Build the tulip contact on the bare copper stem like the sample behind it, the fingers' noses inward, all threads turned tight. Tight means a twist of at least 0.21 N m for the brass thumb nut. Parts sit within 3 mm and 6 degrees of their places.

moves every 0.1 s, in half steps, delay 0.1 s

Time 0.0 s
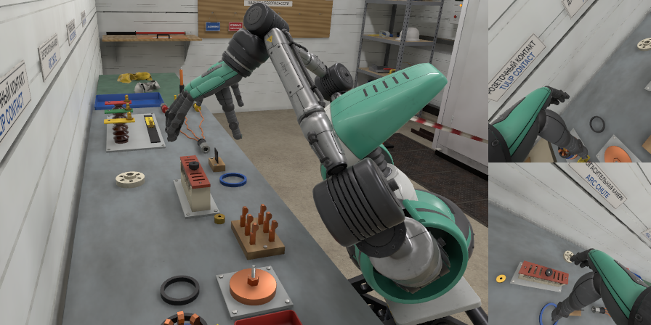C523 R485574531501600500400501501096t515488623i521606624m504606625r487607622l472604602e574564570 L484561429500600499600500499096t515512623i521394624m504394625r487393622l472396602e539564369

hold
B499499505
B497498519
B494495537
R503498497 L503498497 B491493552
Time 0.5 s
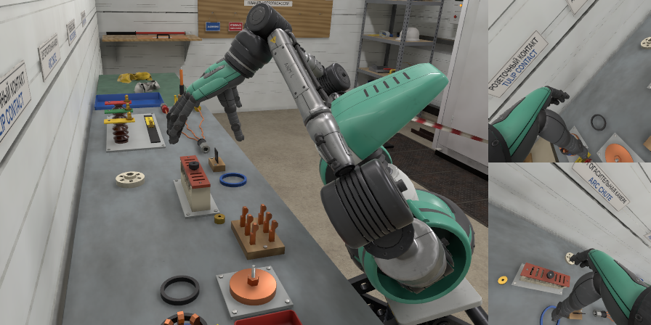C523 R483574527501600500400501497096t515488623i521606624m504606625r487607622l472604602e572564569 L486562425500600499600500502096t515512623i521394624m504394625r487393622l472396602e542564368

B489492560
R503498500 B489492562
B490492557
B492494547
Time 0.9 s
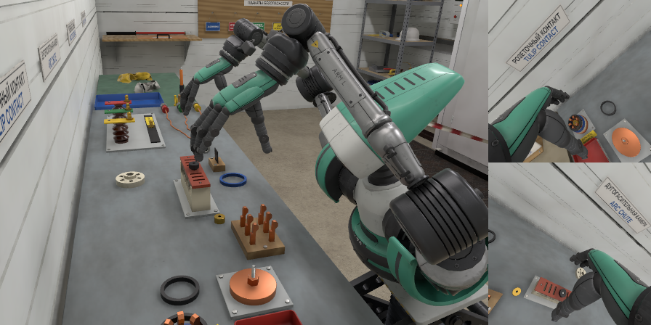C523 R478573507501600500402501480096t515488623i521606624m504606625r487607622l472604602e558564564 L499561407500600499598500520096t515512623i521394624m504394625r487393622l472396602e563564360

B495496532
hold
hold
hold
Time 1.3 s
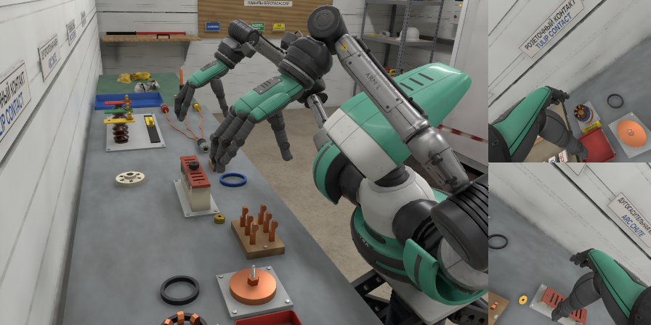C523 R477573498501600501404501472096t515488623i521606624m504606625r487607622l472604602e550564561 L505561400500600499596500528096t515512623i521394624m504394625r487393622l472396602e575564358

hold
hold
hold
Rr500499500
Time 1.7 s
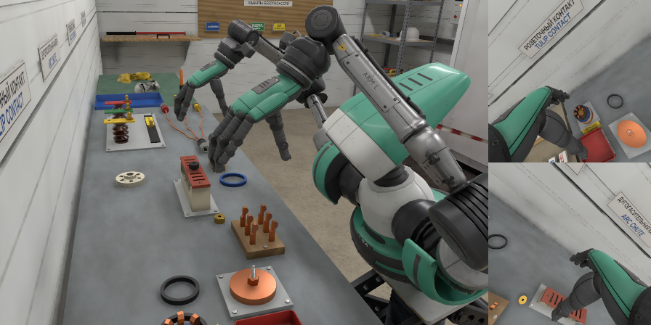C523 R477574498501600500404501472096t515488623i521606624m504606625r487607622l472604602e550564561 L505561400500600499596500528096t515512623i521394624m504394625r487393622l472396602e575564358

Ri501500500m501500500r500480501l501492504
Ri502500500m502500500r501448487l503463506
Ri502500500r502438457l507439486
Rr502460447l506448460
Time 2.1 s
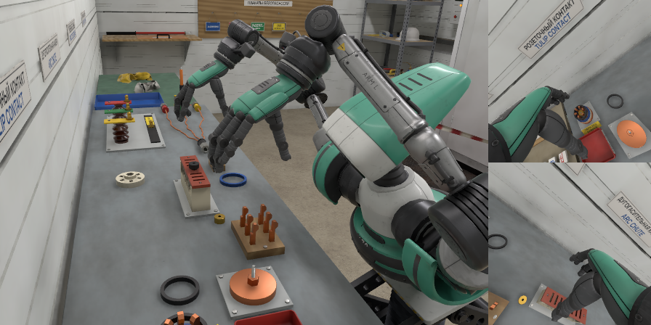C523 R476574498501600500404501472096t515488623i523605624m505606625r488566616l474578609e550564561 L505561400500600499596500528096t515512623i521394624m504394625r487393622l472396602e575564358

Rl504475456
Rr501499488l500497472
Rr500500498l500500492
Rr500500498l501500498
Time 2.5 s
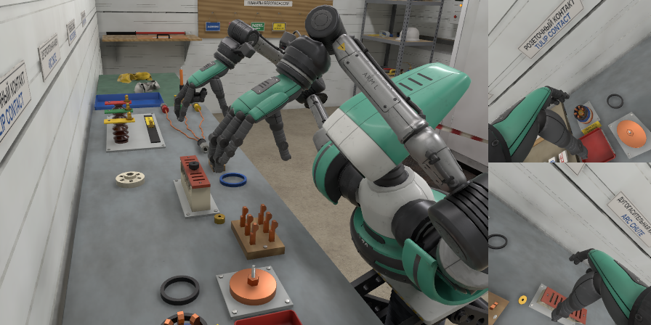C523 R476574498501600500404501472096t515488623i523606624m506606625r490540569l478539562e550564561 L505561400500600499596500528096t515512623i521394624m504394625r487393622l472396602e575564358

R499498506r500501497l501500498
R497496515498504501500r500500498
R493494532497508503500r500500499
R488490549495512504500r500500499e515510516
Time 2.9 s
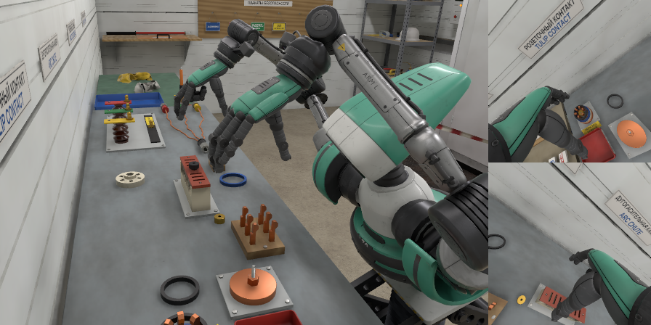C523 R476573500500600500403500474096t515488623i523606624m506606625r490540567l479539560e551565561 L505561400500600499596500528096t515512623i521394624m504394625r487393622l472396602e575564358

R486488565493516504500e519514520
R485490580491520505500e522522526
R482494595489522506500e523528531
R482498608487524506500e522534533
